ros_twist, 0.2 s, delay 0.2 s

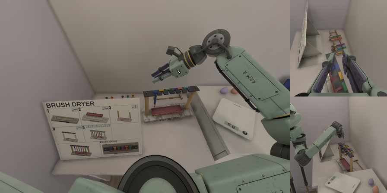R 625 83 298, 5 74 -67, 99 7 14, 22. Base. Camera 234 23 563, 68 20 -71, 28 -96 0

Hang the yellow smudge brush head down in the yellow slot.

twist: {linear: {x: 0.077, y: 0.181, z: -0.115}, angular: {x: -0.44, y: -0.76, z: 1.17}}
gripper: {position: 0.022}
cmd_vel: {linear: {x: 0.000, y: 0.000}, angular: {z: 0.00}}
